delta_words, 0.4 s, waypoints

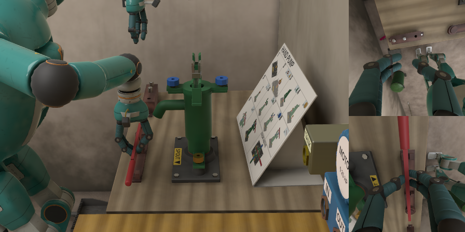R -136 681 1209, 1 100 0, -100 1 5, 2, tips 0 -10 144, 12 9 146, -12 9 146. L -144 504 1654, 0 100 1, -27 1 -96, 22, tips 0 20 145, 12 -19 147, -12 -19 147. Base. Camera 757, -2 44 90, 100 4 0

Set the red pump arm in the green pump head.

R right 24 up 155 near 2 tipaway 0 close 2t500530481i500476486m500475486 L right 0 open 1t500500501i500500500m500500500 B500500500
